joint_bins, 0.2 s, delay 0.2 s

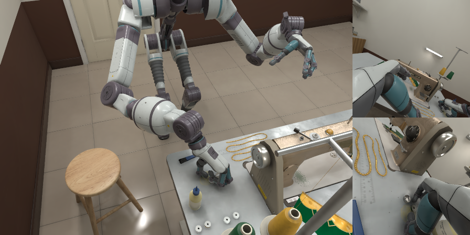R joints 89 25 -42 81 43 -68 -10, 951 -113 1, 19 -14 -97, 76 64 5, 19, tips 24 31 133, 25 85 135, 8 54 93. L joints 45 39 20 132 59 -67 65, 674 320 245, 45 -76 -46, -89 -44 -15, 119, tips 21 13 152, 30 -130 154, 6 -130 154. Torso joints 285. Camera 1367 -374 847, -66 20 -72, 29 96 0

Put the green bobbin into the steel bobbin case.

128 128 128 128 128 128 128 34 128 131 128 128 126 128 128 128 128 128 128 128 128 128 128 128 255 128 128 128 128 128 128 128 128 128 128
